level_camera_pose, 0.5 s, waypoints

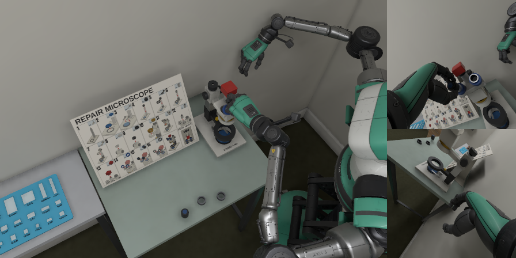R 261 1097 1006, 0 100 0, -83 0 -56, 46, tips 15 16 125, 24 77 126, 6 77 125, -10 40 66, -21 39 59. L 151 927 679, -32 82 48, 45 58 -68, 20, tips 15 -29 124, 23 -64 125, 6 -64 125, -10 -43 56, -22 -41 51. Base. Camera 1229, 2 84 54, 100 -2 0
R565774501500600500417500444046t500500500i500500500m500500500r500500500l500500500 L538732420468582548545558432020t500500500i500500500m500500500r500500500l500500500 B500500500

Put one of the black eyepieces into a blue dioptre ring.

L537734421467581548545558432006t502482495i499508498m500509497r500501500
